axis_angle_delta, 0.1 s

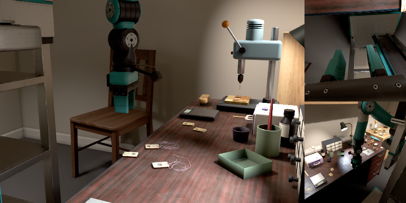R 389 198 95, 0 0 -100, 13 -99 0, 43. Camera 792 -556 309, -38 90 -23, 92 39 0

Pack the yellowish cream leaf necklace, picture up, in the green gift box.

position: 3.3 -4.6 -1.8; rotation: 0.00 0.00 1.00 2.5
